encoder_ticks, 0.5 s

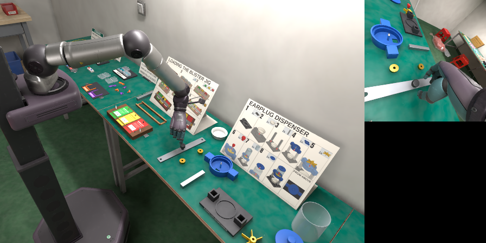R joints 37 79 24 68 114 -70 -31, 497 -301 873, 0 1 -100, -69 -72 0, 22, tips 15 21 125, 16 72 126, 7 43 74, -10 40 66, -21 39 59. Torso joints 863. Base. Camera -114 -956 1683, 54 57 -62, 76 -65 5
2465,2944,2321,2825,3350,1252,1697,22,15,21,125,16,72,126,7,43,74,-10,40,66,-21,39,59,863,0,0,2048

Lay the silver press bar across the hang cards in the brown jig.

2471,2958,2320,2792,3354,1245,1685,23,15,21,125,15,73,126,7,44,74,-10,41,66,-21,39,59,863,0,0,2048
